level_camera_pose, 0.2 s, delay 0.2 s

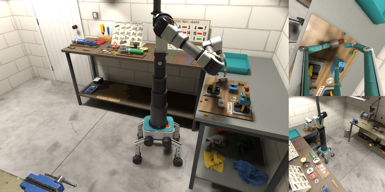R 629 719 1423, 36 93 7, 87 -31 -38, 56, tips 0 -34 199, 30 18 199, -30 18 199. Base. Camera 1658, -1 54 84, 100 2 0
R657680606536593507587469462056t500500500i500500500m500500500 B500500500

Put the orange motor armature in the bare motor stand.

R658685606576561521554458427057i501500500
